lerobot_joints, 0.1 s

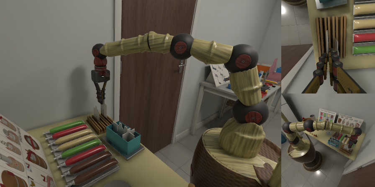R joints 10 23 49 32 0 75 31, 751 -124 147, 0 0 -100, 65 76 0, 2. Torso joints 89. Base. Camera 392 662 540, 15 -92 -37, -98 -19 7
{"j1.pos": 9.8, "j2.pos": 23.3, "j3.pos": 49.5, "j4.pos": 31.6, "j5.pos": 0.0, "j6.pos": 75.3, "j7.pos": 30.9, "grip.pos": 1, "t1.pos": 88.9, "forward.pos": 0.0, "left.pos": 0.0, "turn_left.pos": 0.0}

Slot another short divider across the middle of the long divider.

{"j1.pos": 9.7, "j2.pos": 22.2, "j3.pos": 45.7, "j4.pos": 31.5, "j5.pos": 0.0, "j6.pos": 80.4, "j7.pos": 32.6, "grip.pos": 0, "t1.pos": 88.9, "forward.pos": 0.1, "left.pos": 0.2, "turn_left.pos": 0.0}
